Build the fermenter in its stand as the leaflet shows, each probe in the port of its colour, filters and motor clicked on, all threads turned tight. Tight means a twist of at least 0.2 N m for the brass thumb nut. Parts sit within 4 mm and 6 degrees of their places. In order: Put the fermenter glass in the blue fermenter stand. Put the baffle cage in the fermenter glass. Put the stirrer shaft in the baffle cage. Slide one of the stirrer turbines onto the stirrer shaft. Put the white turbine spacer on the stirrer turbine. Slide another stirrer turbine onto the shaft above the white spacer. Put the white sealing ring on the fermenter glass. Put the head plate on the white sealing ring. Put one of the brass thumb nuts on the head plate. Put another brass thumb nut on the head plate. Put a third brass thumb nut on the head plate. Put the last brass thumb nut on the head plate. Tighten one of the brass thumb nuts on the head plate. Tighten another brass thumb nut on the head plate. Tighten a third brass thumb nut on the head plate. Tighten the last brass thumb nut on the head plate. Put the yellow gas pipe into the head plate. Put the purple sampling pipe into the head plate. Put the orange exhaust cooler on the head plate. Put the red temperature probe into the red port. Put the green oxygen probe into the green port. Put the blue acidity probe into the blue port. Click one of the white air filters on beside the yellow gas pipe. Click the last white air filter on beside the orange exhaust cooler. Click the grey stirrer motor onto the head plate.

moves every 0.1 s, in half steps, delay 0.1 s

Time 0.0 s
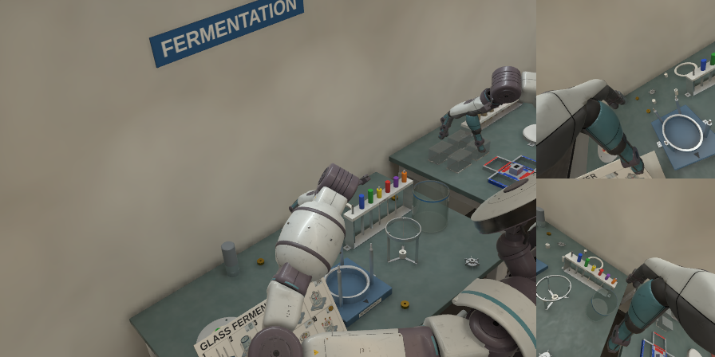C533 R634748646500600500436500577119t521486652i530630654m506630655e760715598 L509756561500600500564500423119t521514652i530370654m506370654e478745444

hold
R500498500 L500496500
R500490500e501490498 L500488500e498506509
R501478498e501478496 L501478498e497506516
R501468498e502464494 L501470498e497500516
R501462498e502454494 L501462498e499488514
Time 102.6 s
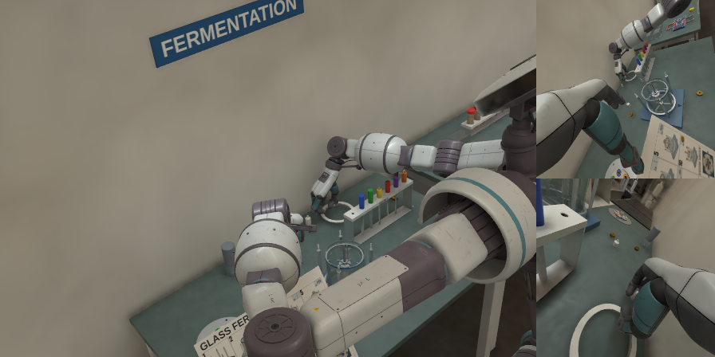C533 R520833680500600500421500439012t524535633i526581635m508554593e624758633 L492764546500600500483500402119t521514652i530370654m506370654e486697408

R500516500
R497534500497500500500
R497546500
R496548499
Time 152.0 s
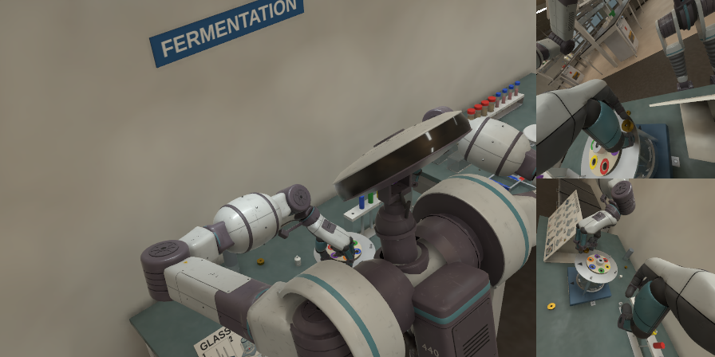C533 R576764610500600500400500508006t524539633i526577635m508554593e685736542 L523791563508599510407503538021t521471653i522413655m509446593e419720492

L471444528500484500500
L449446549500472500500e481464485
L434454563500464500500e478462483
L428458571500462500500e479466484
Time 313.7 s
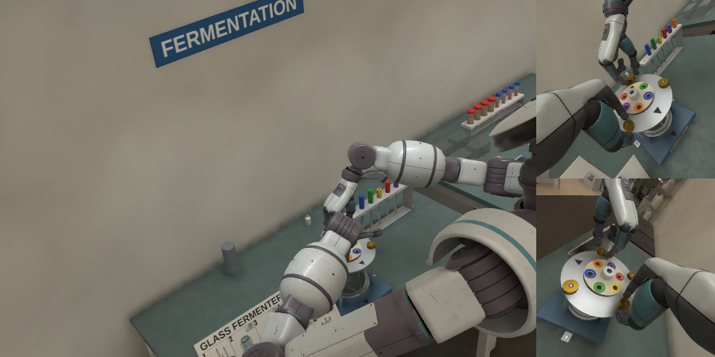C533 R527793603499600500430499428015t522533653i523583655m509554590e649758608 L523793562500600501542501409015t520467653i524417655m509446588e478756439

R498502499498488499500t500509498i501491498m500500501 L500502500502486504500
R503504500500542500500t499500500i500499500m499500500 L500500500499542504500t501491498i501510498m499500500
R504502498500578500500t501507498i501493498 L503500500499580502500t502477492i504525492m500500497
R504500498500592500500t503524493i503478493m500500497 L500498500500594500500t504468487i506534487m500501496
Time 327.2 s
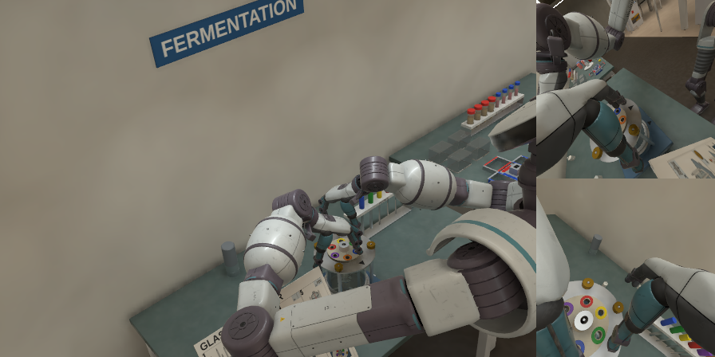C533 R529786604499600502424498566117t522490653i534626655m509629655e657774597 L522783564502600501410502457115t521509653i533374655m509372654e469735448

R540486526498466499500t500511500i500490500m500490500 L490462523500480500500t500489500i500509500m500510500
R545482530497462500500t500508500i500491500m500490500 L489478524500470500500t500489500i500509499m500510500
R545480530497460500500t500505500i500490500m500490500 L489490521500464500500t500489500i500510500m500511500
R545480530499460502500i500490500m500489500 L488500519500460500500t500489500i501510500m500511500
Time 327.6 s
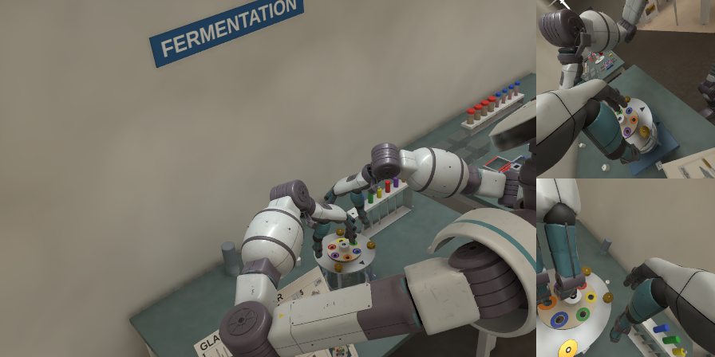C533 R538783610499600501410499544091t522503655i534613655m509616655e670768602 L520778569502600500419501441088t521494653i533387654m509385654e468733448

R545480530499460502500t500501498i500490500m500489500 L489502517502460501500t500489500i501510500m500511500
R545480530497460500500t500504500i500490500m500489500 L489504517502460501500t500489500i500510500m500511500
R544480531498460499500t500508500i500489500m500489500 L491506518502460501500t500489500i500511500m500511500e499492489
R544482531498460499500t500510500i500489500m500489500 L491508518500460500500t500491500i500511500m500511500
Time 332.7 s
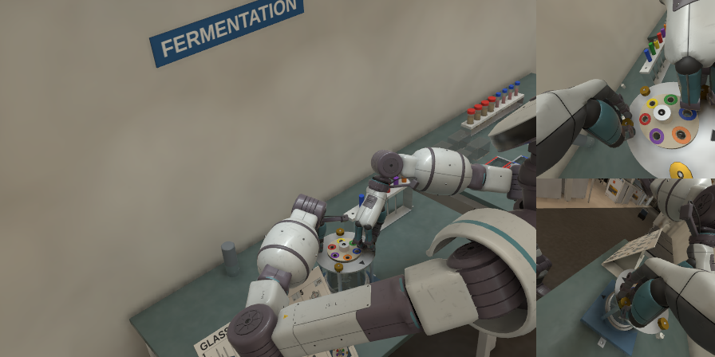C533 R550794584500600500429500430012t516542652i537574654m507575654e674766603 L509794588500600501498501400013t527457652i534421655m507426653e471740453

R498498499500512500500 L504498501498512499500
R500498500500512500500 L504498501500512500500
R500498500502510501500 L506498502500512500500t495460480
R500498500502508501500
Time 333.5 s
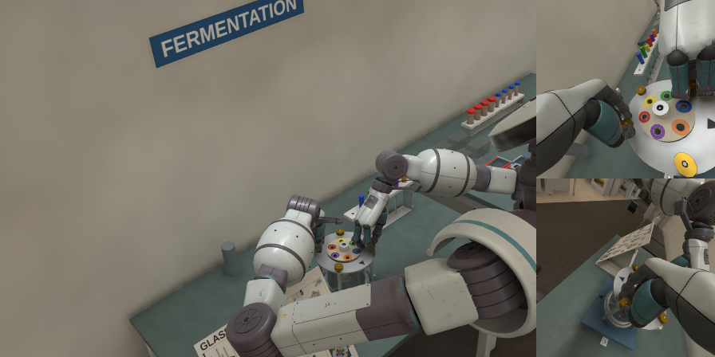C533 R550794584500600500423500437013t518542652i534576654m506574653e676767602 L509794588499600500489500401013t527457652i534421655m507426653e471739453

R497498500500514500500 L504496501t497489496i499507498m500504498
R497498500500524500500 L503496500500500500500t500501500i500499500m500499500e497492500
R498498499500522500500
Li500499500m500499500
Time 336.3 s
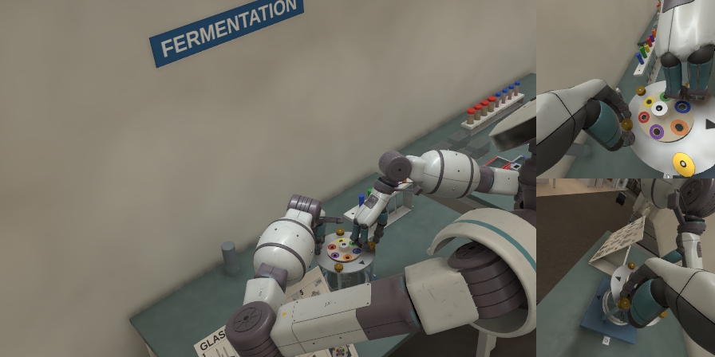C533 R550793584500600500415500447021t520537653i532581655m506577654e678768602 L509794588499600500489500401030t522468653i533417655m509417654e470738453

Rt502496500i501503499m502507500
Rt501499500i501499500m502506501
Ri501497500m502506502
R497498500m502506502
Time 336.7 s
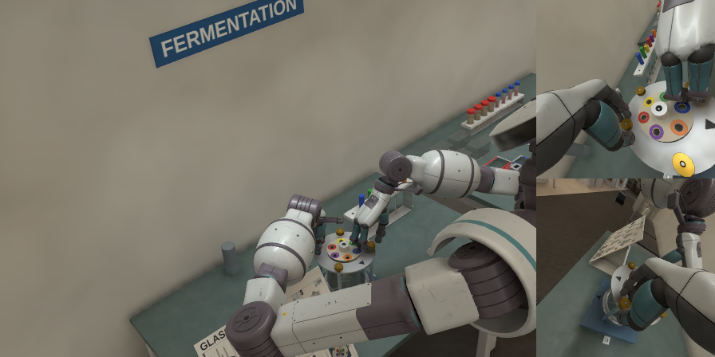C533 R550793584500600500415500447031t521532653i533585654m508582653e678768602 L509794588499600500489500401030t522468653i533417655m509417654e470738453

R498496499m502506502
R498492499m502507502
R498490499m501507502
R498488499m500506502
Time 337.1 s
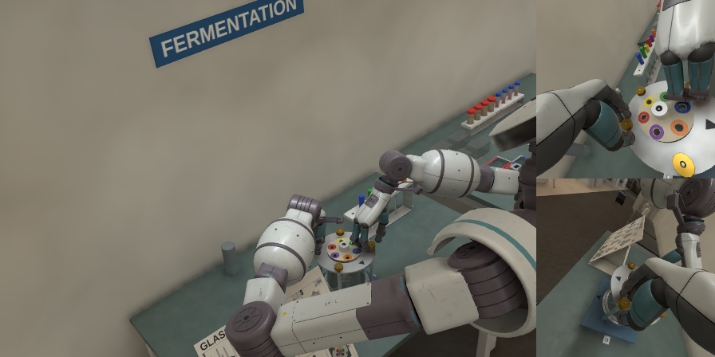C533 R550792584500600500415500447032t521532653i534583654m511585654e678767602 L509794588499600500489500401030t522468653i533417655m509417654e470738453

Rm499500500
Rm499496499
Rm499495499
R500500500
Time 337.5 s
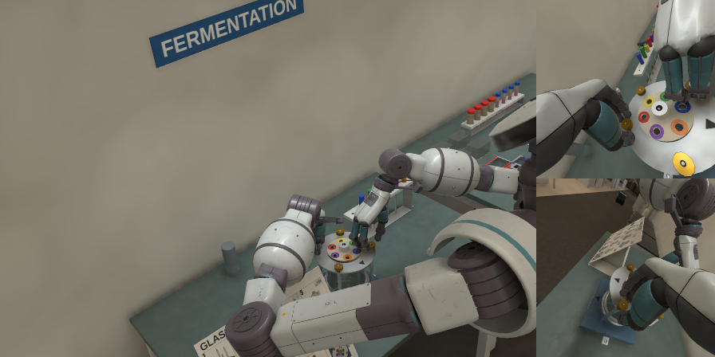C533 R550791584500600500415500447032t521532653i534583654m510586655e678767602 L509794588499600500489500401030t522468653i533417655m509417654e470738453

L500496500
L500478500
L501460498500498500500
L505444491500490500500
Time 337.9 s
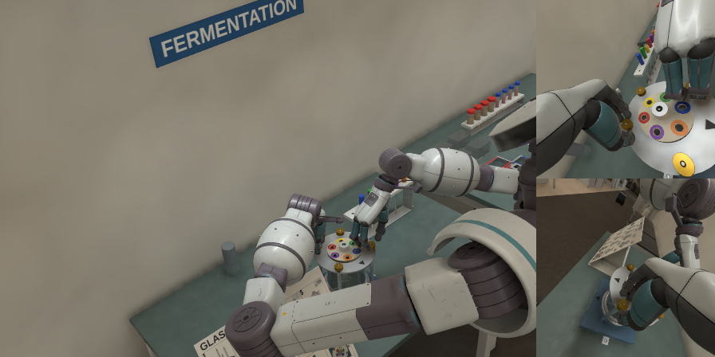C533 R550791584500600500415500447031t521532653i534583654m509584654e678767602 L509791588499600500490500401030t522468653i533417655m509417654e470737453

R500498500i500501500 L511442483500480500500
R500482500 L513446477500470500500
R496464502 L515456474500464500500
R479454517500504500500 L515462471500462500500
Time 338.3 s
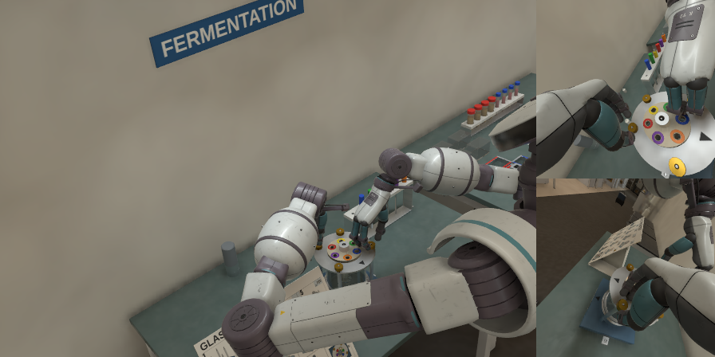C533 R550789584500600500415500447031t521532653i534584654m509584654e677766603 L511780584500600500505500400030t522468653i533417655m509417654e469735451

R459456537500510500500 L516464469500462500500e498492499
R438470554502514501500 L518472466500462500500e498494503
R430486562502518501500 L521480463500460500500e501498506
R433504557500516500500 L523498460497460500500
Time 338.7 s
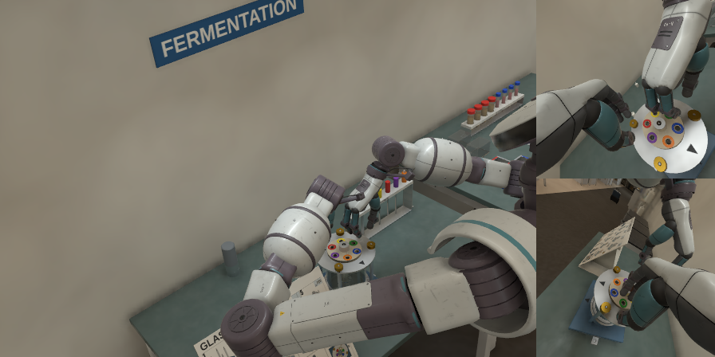C533 R541782592500600500412500453031t521532653i534584654m509584654e667763606 L515773578500600501532501405030t522468653i533417655m509417654e469734451

R445504551502514501500 L523506460499462502500
R463518535502510501500 L524524463497462500500
R474522523502508501500 L520534467500462500500
R483524515 L518538471500462500500
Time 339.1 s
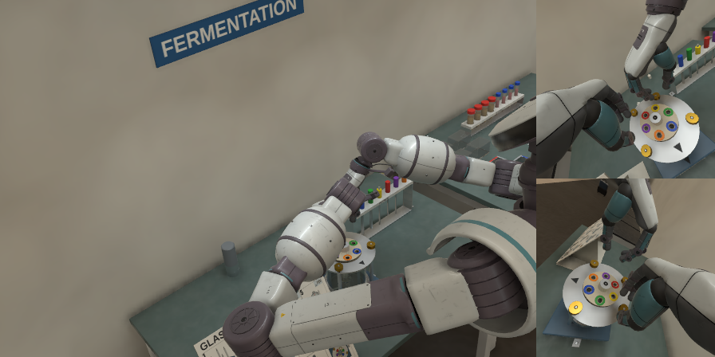C533 R531784601500600500408500461031t521532653i534584654m509584654e660763605 L519776570500600501558500418030t522468653i533417655m509417654e471739452

R489526511 L516540472499462502500
R492530507 L514540478497464500500
R494530505 L512536484497470500500e516528522
R496528502 L509532489497478500500e511520516
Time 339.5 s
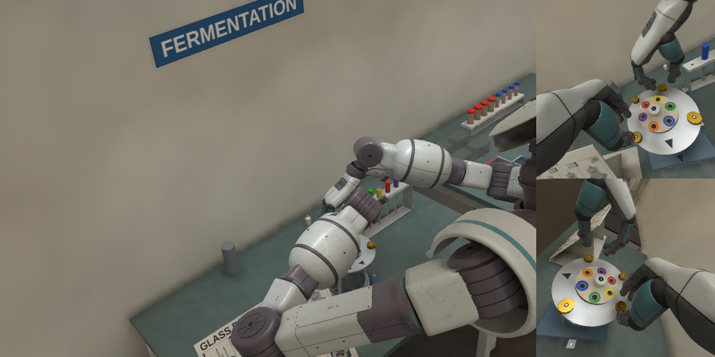C533 R528789603500600500407500462031t521532653i534584654m509584654e659765604 L522783565500600501577500436030t522468653i533417655m509417654e474746455

R500524500 L505528491499486502500
R501516498 L505530494
L504530495
L502530497
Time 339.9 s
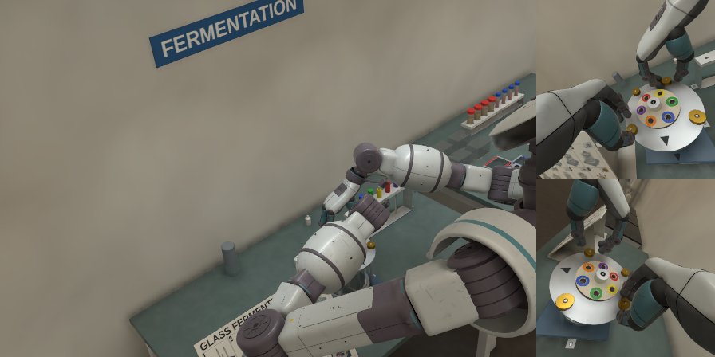C533 R528793603500600500407500463031t521532653i534584654m509584654e659766603 L523789563500600501582501443030t522468653i533417655m509417654e476749456

L501528496
L500516497
L500506500
hold
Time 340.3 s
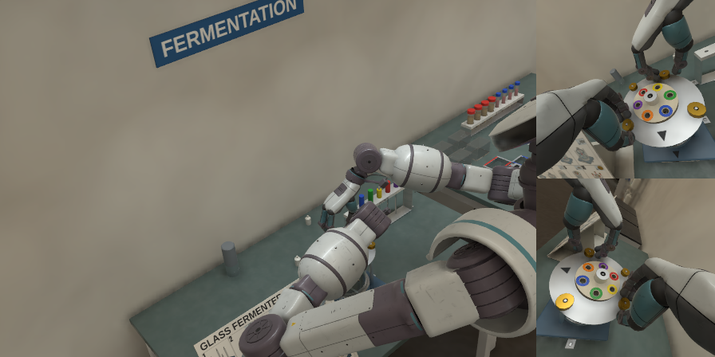C533 R528793603500600500407500462031t521532653i534584654m509584654e659766603 L523793562500600500582501443030t522468653i533417655m509417654e476751454

hold
R500502500i500499500m500498500 Lt500498500i500502500m500502500
R500504500t500504500i500495500m500495500 L500502500498500499500t500494500i500506500m500505500
R500504500500502500500t500507500i500492500m500492500 L500502500498502499500t500491500i500509500m500508500
R500502500500504500500t500510500i500490500m500490500 L500500500500504500500i500503500
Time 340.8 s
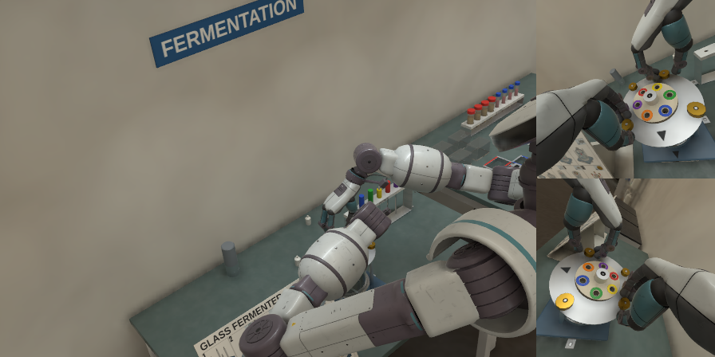C533 R528794603500600500407500463026t521534653i534581655m509580654e659766603 L524794562500600500582500443023t522464654i534420655m509420655e476751455

R500498500500512500500t500509500i500498500m500499500 L500500500500512500500t500498500i500500499m499500500
R501500498500522500500t501509497i499496498m499496497 L500500500500522500500t501483495i499510497m499507497
R501500498500528500500t503526490i497488495m499487493 L500500500501528498500t503470488i498518494m499514493e485476471
R500500500500530500500t506539481i496479491m498479489 L498500499501530498500t503468487i497519494m499515493
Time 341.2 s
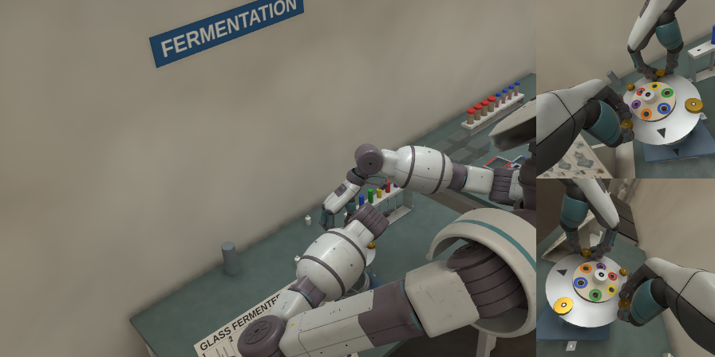C533 R528794603500600500404500473018t521539653i534578654m509577654e661768602 L524794563500600499575500434017t522460653i534422655m509423654e475748451

R498498499500530500500t507539481i497479491 L498498499501532498500t503467486i497519494m499515493
R498496499502532501500t508541481i497477492m499477490 L500498500500532500500t503464483i496521492m499516492
R500496500502532501500i497478492 L500498500500532500500t503460481i496524491m500518491
R500496497500532500500m500480491 L499498502501532498500t502458479i495525490
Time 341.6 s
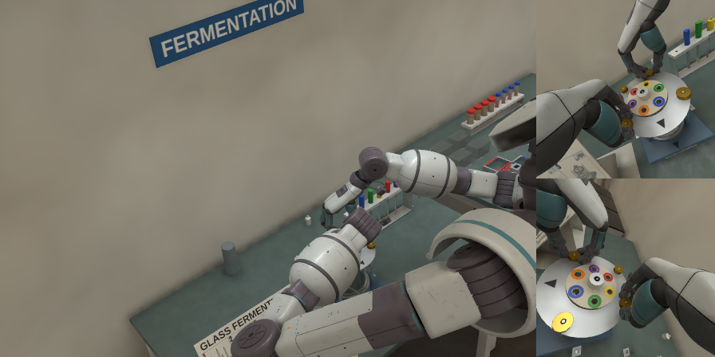C533 R528794603500600500400500495013t518541652i535575654m508575654e663770601 L523794562499600499559500419014t525458653i535422655m507426653e472744444

R500498497500530500500m498479490 L500498500501532498500
R500498497500530500500 L502498501501532498500t499458479
R498498499500532500500t513541480i494481492m499479489e496508492 L503498502500532500500e490474480
R498498499500530500500 L503496502500530500500t495459480i495527489m500515492
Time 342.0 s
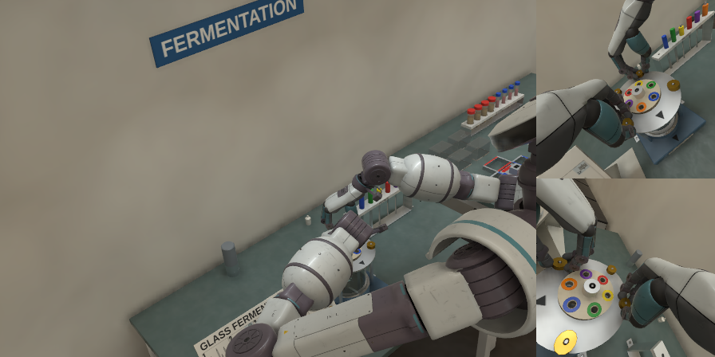C533 R528794603500600500401500516012t514542651i536573654m507575654e663773599 L523794562500600500541500409013t530458652i534421655m508428653e470740439

R500498500502520501500t516541481 L503496502501520498500
R501498498
R501498498501502498500t518541480m497478489 Lt491459480i497528489m500512493
hold
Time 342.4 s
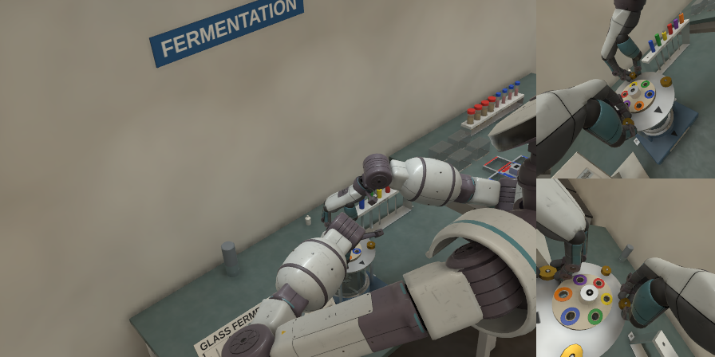C533 R528794603499600500404499527013t514541652i535573654m511576654e663774598 L522794562500600500531500405012t531458652i533420655m508429653e470738437

Lt490460480
R501498498500504500500t519542480i495480492 Lt497470487i497521492m500509495
R501496498498510499500 Lt496489496i498507498m500503498
R501496498498518499500 L504496501500500500500t500501500i499499500m501500500
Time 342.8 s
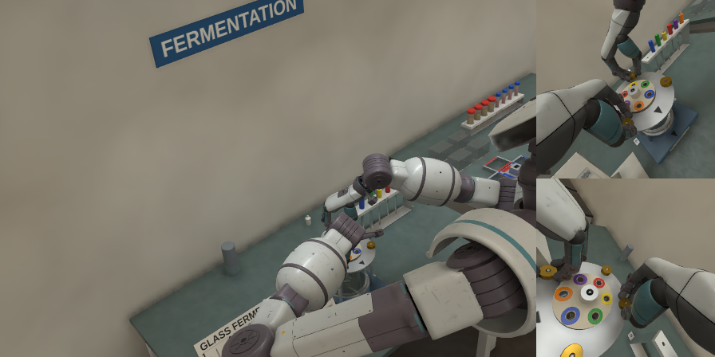C533 R528794603499600500404499528013t515541652i535574654m510576654e663774598 L523794562500600500531500405012t531457652i535421655m507429653e470738437

R501496496501524498500 Li499498500m501499500
R501496496501524498500t519542480i494479491 L503494500t500501500m500499500
L503492500i500498500
R501496498500508500500 L503490500t499502499i499496500m500498499
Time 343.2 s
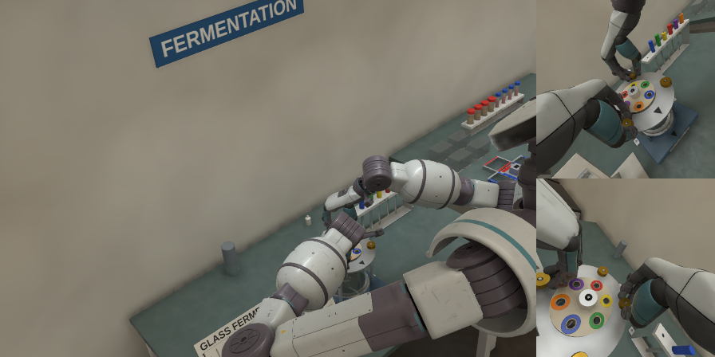C533 R528794603500600500408500540013t515541652i535574654m510576654e661776596 L523794562500600500531500405017t532460653i534419655m507426653e470738437

Rt521542479i495478490 L503490500t496507500i499494500m501493500
L501492498t493507501i500497500m501490501
L500494497t493505501i500501500m501493501
Lt495502501m501497501
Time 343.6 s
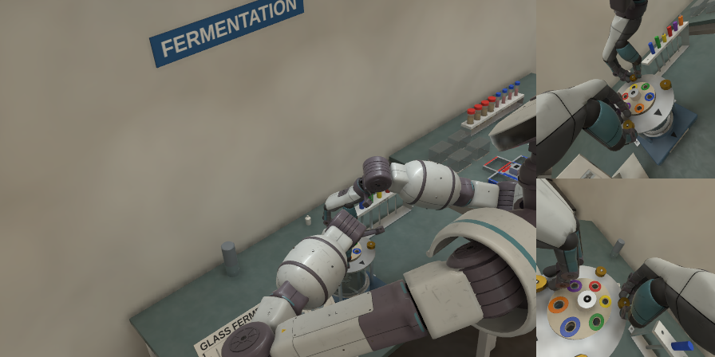C533 R528794603499600500409500542014t519541652i533577655m510574654e661776596 L523792562500600500530500405030t526466653i534414655m508418654e470737438

L500498497t497500500
Lt498500500
hold
Lt499500500
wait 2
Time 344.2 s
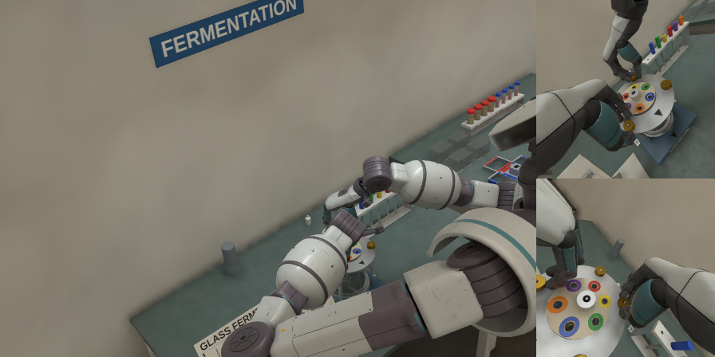C533 R528794603500600500409500542014t519541652i533577655m510574654e661776596 L523792562500600500531500405030t522467653i534416655m509416654e470737437

Rt519542479i497474490 L501498498
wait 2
Ri495473488m497481490 L500498497
Rt510523492i497486495m498491496
R499496492t499500500i499500500m501503501
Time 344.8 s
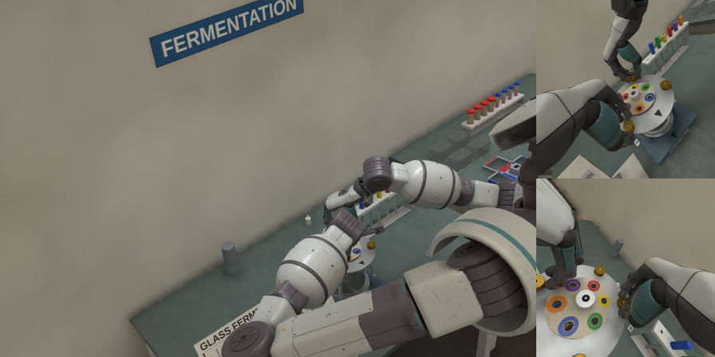C533 R528794604500600500409500542011t521541652i536578655m508567651e662776596 L523792562500600500531500405030t522467653i534416655m509416654e470737438

Rt499499500m502506502
Rt500499500i499500500m501505502
Rt500499500m501504501
Rt500499500i499500499m501504501
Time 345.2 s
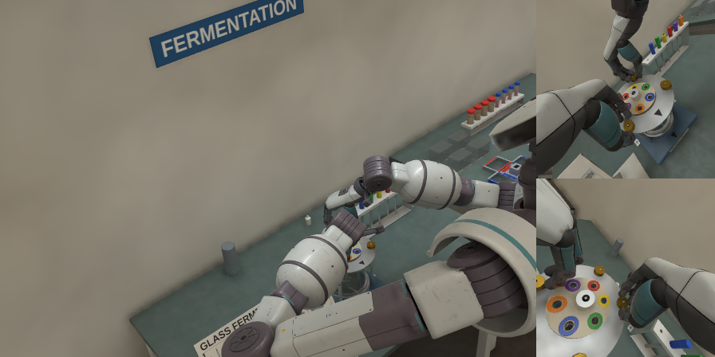C533 R529793604500600500410500543017t519539652i535581656m509572653e661776596 L523792562500600500531500405030t522467653i534416655m509416654e470737437

Rt501494500i499503499m502509501
R498498493t501491500i499507499m501514501
R496496495t501493501i499507500m501515501
R498494499t501496501i499503500m499508501
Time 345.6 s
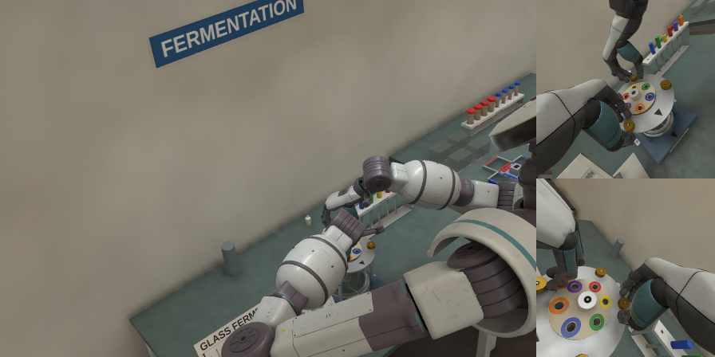C533 R528793603500600500409500542034t520531653i534587654m510586654e661776596 L523792562500600500531500405030t522467653i534416655m509416654e470737437

R500492500i500499500m499500500
R502490501t501500500i500498500m499497500
R502486501
R500486500
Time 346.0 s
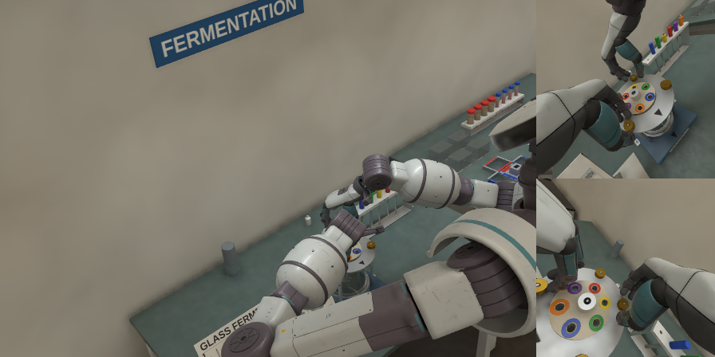C533 R528791603500600500409500542035t521530653i534586655m509586654e660775597 L523792562500600500531500405030t522467653i534416655m509416654e470737438

R500486500
R500488500
R499490502
hold
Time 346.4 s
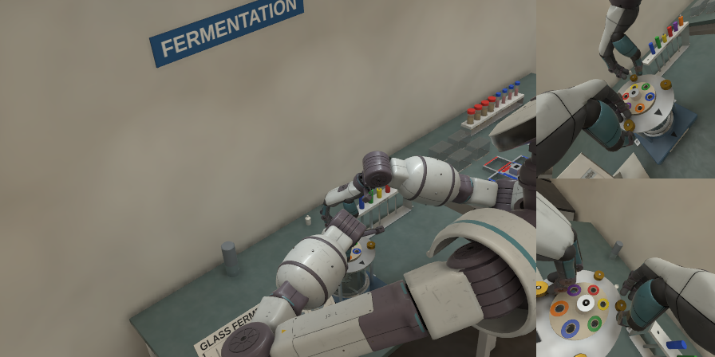C533 R528789603500600500409500542035t521530653i534586655m509586654e660774597 L523792562500600500531500405030t522467653i534416655m509416654e470737438

hold
hold
R501502498500492500500
R500502497500482500500
R500502500500468500500
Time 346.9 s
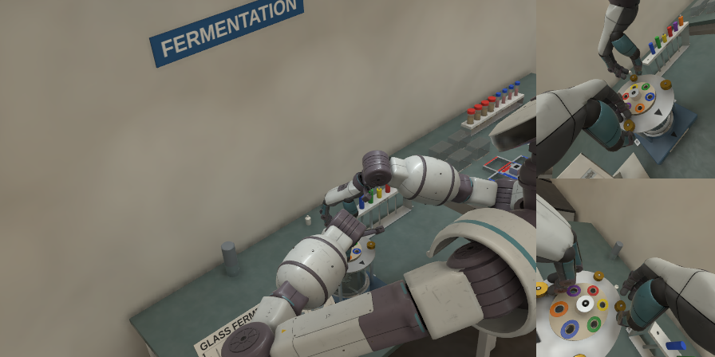C533 R528789603500600500408500539035t521530653i534586655m509586654e660774598 L523792562500600500531500405030t522467653i534416655m509416654e470737438

R500500500500456500500
R500500503500448500500
R500500503500446500500
R500500503497448500500
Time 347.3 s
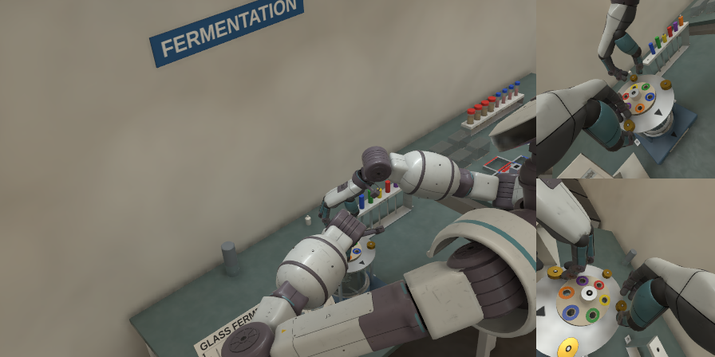C533 R528789603500600501400500509035t521530653i534586655m509586654e662769601 L523791562500600500531500405030t522467653i534416655m509416654e470737438

R500500500497448500500
R499500502498446499500
R500502503500450500500t500501500i500499500m500499500
R500504503499468502500t500503500i500498500
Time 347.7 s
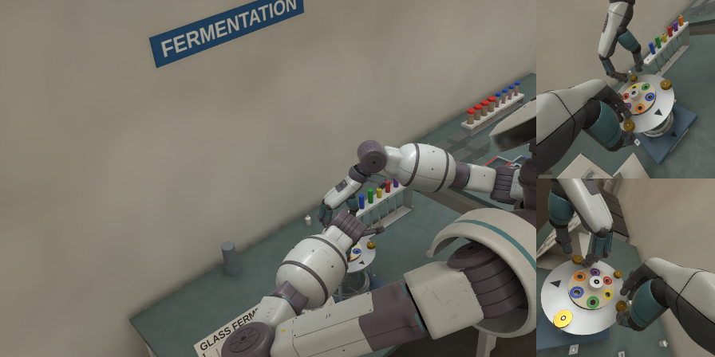C533 R528789603500600501404501471035t521530653i534586655m509586654e659764604 L523791562500600500531500405030t522467653i534416655m509416654e470737438

R500510500t501511498i499494499m500495499
R500512500498498499500t500502500i500499500m500499500
R500512500t500497500i500501500
R500514500
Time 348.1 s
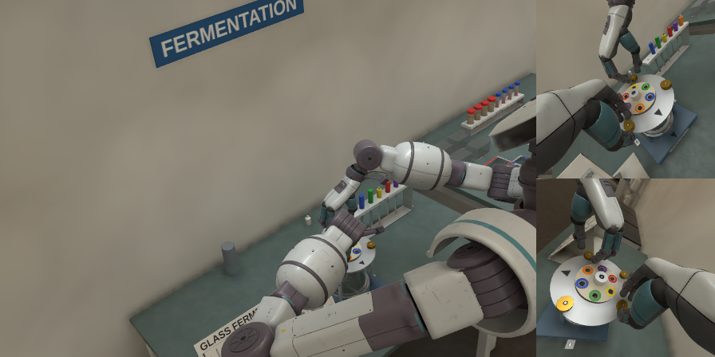C533 R528791603500600500407500462026t522536652i533582654m509583654e659765604 L523791562500600500531500405030t522467653i534416655m509416654e470737438

R500514500
R500510500
R500504500
R500502500
